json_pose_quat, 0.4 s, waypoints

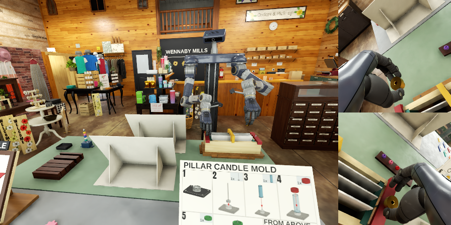R 602 -80 992, -1 0 -100, 100 2 -1, 41, tips 13 15 125, 24 71 126, 6 71 125, -10 41 63, -22 40 58. L 659 142 1096, 2 -2 -100, -100 -1 -1, 20, tips 15 -28 124, 24 -63 125, 6 -64 125, -10 -43 56, -22 -42 51. Base. Camera 1590 -178 1446, -94 -15 -30, -15 99 -3
{"right": {"position": [0.602, -0.080, 0.992], "rotation": [0.001, -0.700, -0.714, 0.004], "gripper": 0.041, "thumb": [0.013, 0.015, 0.125], "index": [0.024, 0.071, 0.126], "middle": [0.006, 0.071, 0.125], "ring": [-0.010, 0.041, 0.063], "little": [-0.022, 0.040, 0.058]}, "left": {"position": [0.659, 0.142, 1.096], "rotation": [0.000, 0.709, -0.705, 0.011], "gripper": 0.020, "thumb": [0.015, -0.028, 0.124], "index": [0.024, -0.063, 0.125], "middle": [0.006, -0.064, 0.125], "ring": [-0.010, -0.043, 0.056], "little": [-0.022, -0.042, 0.051]}, "base": [0.000, 0.000, 0.000]}

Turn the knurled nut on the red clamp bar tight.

{"right": {"position": [0.570, -0.066, 0.993], "rotation": [-0.004, -0.700, -0.714, 0.003], "gripper": 0.031, "thumb": [0.016, 0.025, 0.124], "ring": [-0.010, 0.041, 0.065], "little": [-0.021, 0.039, 0.058]}, "left": {"position": [0.660, 0.142, 1.096], "rotation": [0.001, 0.709, -0.705, 0.011], "gripper": 0.006, "thumb": [0.016, -0.035, 0.122], "index": [0.023, -0.059, 0.124], "middle": [0.006, -0.060, 0.123], "ring": [-0.010, -0.042, 0.056], "little": [-0.021, -0.041, 0.052]}}
